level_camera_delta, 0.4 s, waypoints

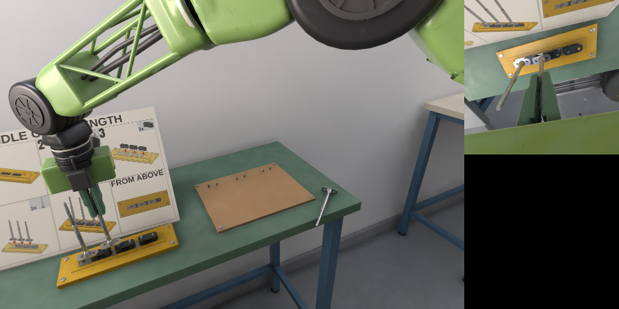R -301 358 444, 0 100 1, 93 0 37, 5. Base. Camera 1299, -4 47 88, 100 8 0

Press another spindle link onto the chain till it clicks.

R501513499500500500495 B500499500
